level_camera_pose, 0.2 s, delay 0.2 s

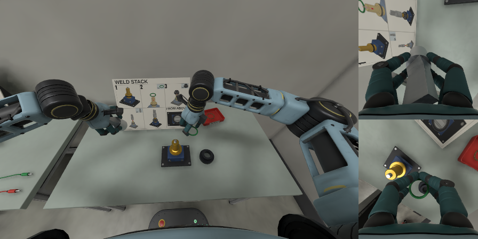R 44 412 315, -9 99 10, 74 0 68, 0, tips 19 -5 131, 19 8 131, -19 32 131, -19 -29 131. L -259 373 307, 4 90 44, 10 43 -90, 29, tips 19 23 131, 19 -22 131, -19 -22 131, -19 23 131. Base. Camera 606, 0 75 66, 100 0 0
R511603329491599510574500568000t500500500i500500500m500500500r500500500 L435593327504590544510543410029t500500500i500500500m500500500r500500500 B500500500

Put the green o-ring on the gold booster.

R492604320488599509559500581000t500501499i500497499m500498500r500502500 L435593327504590544510543410014t498474490i501540476m501538479r501459475
